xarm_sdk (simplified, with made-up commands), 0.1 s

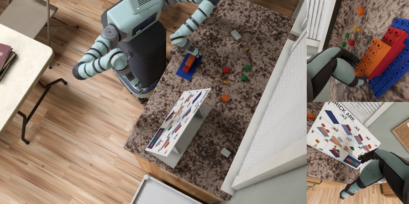R 476 -315 292, 0 0 -100, 100 0 0, 81, tips 13 -10 103, 18 89 104, 3 90 105. L 457 117 61, -12 27 -96, -92 -39 1, 31, tips 12 -15 104, 18 -59 105, 3 -59 105. Base. Camera 1076 -580 1870, -28 17 -95, 62 78 -5
right.set_servo_cartesian([476.4, -315.1, 291.6, -179.9, -0.1, 89.9])
right.set_gripper_position(850)
right.move_thumb(12.6, -10.3, 103.3)
right.move_index(17.8, 89.0, 104.3)
right.move_middle(3.4, 89.6, 105.3)
left.set_servo_cartesian([456.6, 117.3, 61.1, 179.5, 17.1, -66.9])
left.set_gripper_position(325)
left.move_thumb(12.1, -15.4, 104.2)
left.move_index(17.5, -58.7, 105.4)
left.move_middle(2.8, -58.8, 104.9)
base.move(0.0, 0.0, 0.0)

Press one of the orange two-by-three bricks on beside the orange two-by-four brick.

right.set_servo_cartesian([476.1, -315.0, 291.6, -179.9, 0.0, 90.0])
left.set_servo_cartesian([455.9, 117.6, 71.6, 179.5, 17.0, -66.9])
left.set_gripper_position(455)
left.move_thumb(12.1, -8.4, 104.2)
left.move_index(17.5, -67.7, 105.4)
left.move_middle(2.8, -67.9, 104.9)
base.move(-0.1, 0.1, 0.0)
